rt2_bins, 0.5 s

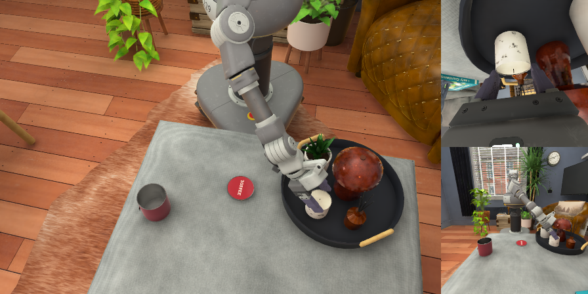R 184 635 89, -34 55 -77, -85 -53 0, 66. Camera 655 930 1087, -26 -51 -82, -85 52 -5

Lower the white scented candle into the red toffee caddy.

0 187 88 169 128 129 106 101
